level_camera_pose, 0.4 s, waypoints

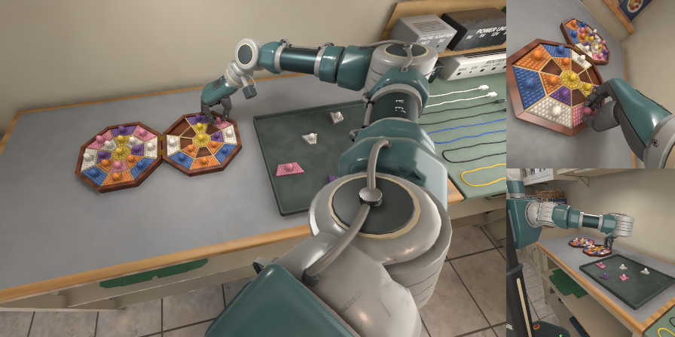R -111 511 514, -5 100 3, -99 -4 -12, 14, tips 15 30 125, 24 59 126, 6 59 126, -10 42 56, -22 42 51. Base. Head -46 57. Camera 1344, 0 84 54, 100 0 0
R472628378495600503401496488014t500500500i500500500m500500500r500500500l500500500 B500500500 E500500

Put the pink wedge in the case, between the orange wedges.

R473623378495600503401496488037t500491500i500514500m500514500r500499506l500498505 B500500499
